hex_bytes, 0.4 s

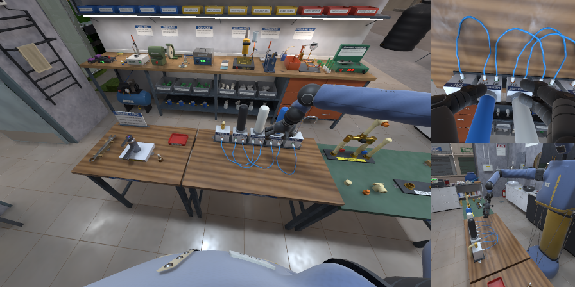R 377 639 640, 5 93 35, -99 0 12, 62, tips 0 -42 169, 15 42 171, -15 42 170. Base. Camera 860, 0 74 68, 100 1 0

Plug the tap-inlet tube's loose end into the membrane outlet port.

8C08876757FA76B809984800800800800800800800800800800800800
